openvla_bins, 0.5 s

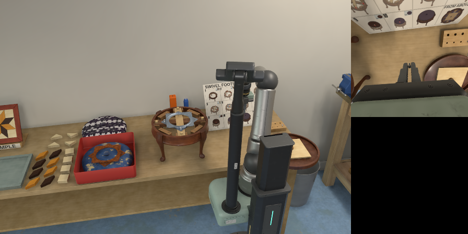R 402 -34 1958, 5 84 53, 99 -12 9, 8. Base. Camera 1224, -5 -84 -53

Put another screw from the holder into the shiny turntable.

38 119 96 128 128 128 0 128 128 128
